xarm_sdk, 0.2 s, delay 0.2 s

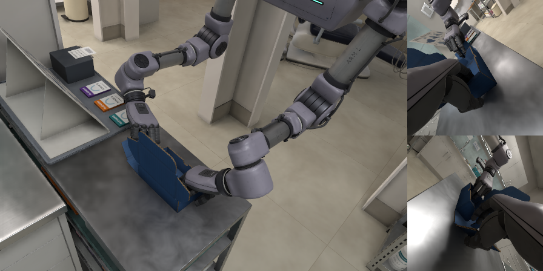R 433 -129 33, 34 32 -88, 6 93 36, 40, tips 16 18 125, 23 73 126, 5 73 125, -11 40 66, -27 37 59. L 431 82 22, 21 -12 -97, -4 99 -13, 26, tips 15 -26 125, 22 -67 125, 5 -67 125, -11 -40 66, -27 -38 59. Base. Camera 815 372 697, -58 -45 -68, -71 69 15
right.set_servo_cartesian([432.6, -129.1, 33.1, 158.1, 17.5, 169.6])
right.set_gripper_position(351)
right.move_thumb(16.0, 18.3, 125.0)
right.move_index(22.8, 73.0, 125.5)
right.move_middle(5.0, 72.7, 125.3)
right.move_ring(-11.3, 39.9, 65.7)
right.move_little(-27.0, 37.2, 59.0)
left.set_servo_cartesian([431.3, 81.6, 22.3, -172.4, 11.9, -176.1])
left.set_gripper_position(231)
left.move_thumb(14.8, -26.2, 124.6)
left.move_index(22.3, -67.5, 125.1)
left.move_middle(5.0, -67.1, 125.3)
left.move_ring(-11.3, -39.6, 65.8)
left.move_little(-27.1, -37.7, 59.1)
base.move(0.0, 0.0, 0.0)

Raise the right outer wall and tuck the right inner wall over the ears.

right.set_servo_cartesian([430.1, -103.9, 65.0, 150.7, 17.3, 169.1])
right.set_gripper_position(324)
right.move_thumb(16.8, 21.8, 124.3)
right.move_index(22.9, 73.0, 125.5)
right.move_middle(5.0, 72.8, 125.3)
right.move_ring(-11.4, 39.9, 65.8)
right.move_little(-27.4, 37.1, 58.4)
left.set_servo_cartesian([428.6, 80.6, 11.8, -172.9, 10.3, -176.4])
left.set_gripper_position(233)
left.move_thumb(14.6, -25.8, 124.9)
left.move_index(22.4, -67.4, 125.2)
left.move_middle(5.0, -67.0, 124.9)
left.move_ring(-11.2, -41.3, 73.6)
left.move_little(-27.3, -37.6, 58.6)
